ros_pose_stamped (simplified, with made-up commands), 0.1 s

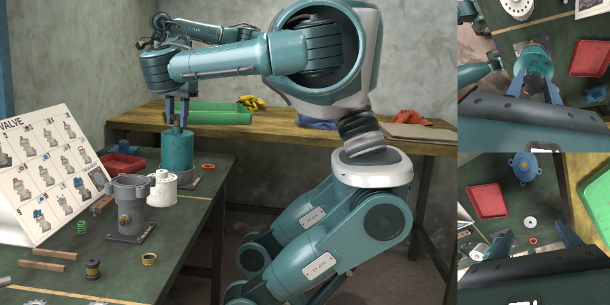R 530 -323 875, 0 0 -100, -14 -99 0, 85. L 405 -95 814, 0 0 -100, 90 -43 0, 37. Base. Camera 77 1071 1057, 14 -95 -26, -99 -16 5
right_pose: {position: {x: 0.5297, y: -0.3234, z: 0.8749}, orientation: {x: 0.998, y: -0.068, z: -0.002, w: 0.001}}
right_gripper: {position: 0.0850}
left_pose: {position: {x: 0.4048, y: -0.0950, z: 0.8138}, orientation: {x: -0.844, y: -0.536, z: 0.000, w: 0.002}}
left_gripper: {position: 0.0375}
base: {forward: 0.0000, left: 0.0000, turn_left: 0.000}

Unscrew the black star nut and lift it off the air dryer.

right_pose: {position: {x: 0.5295, y: -0.3234, z: 0.8751}, orientation: {x: 0.998, y: -0.068, z: -0.002, w: 0.001}}
left_pose: {position: {x: 0.4030, y: -0.0958, z: 0.8158}, orientation: {x: -0.850, y: -0.526, z: 0.000, w: -0.003}}
left_gripper: {position: 0.0505}
base: {forward: -0.0001, left: 0.0000, turn_left: 0.000}
